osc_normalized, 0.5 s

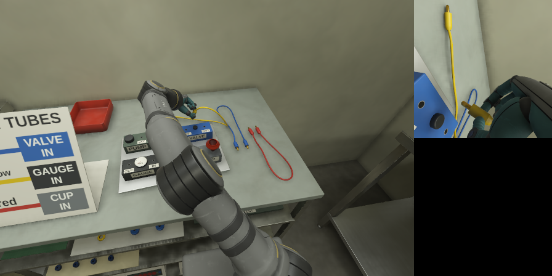R 582 84 100, -11 -64 -76, 99 -16 -1, 2, tips 15 29 89, 15 49 91, 6 38 53. Base. Head -10 46. Camera 19 145 558, 68 -12 -72, -17 -98 0

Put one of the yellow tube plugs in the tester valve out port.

[-0.098, -0.184, -0.067, -0.359, 0.084, -0.025, 1.00, 0.000, 0.000, 0.000, 0.000, 0.000, 0.000, 0.000, 0.000, 0.000, 0.000, 0.000, 0.000, 0.000, 0.000]
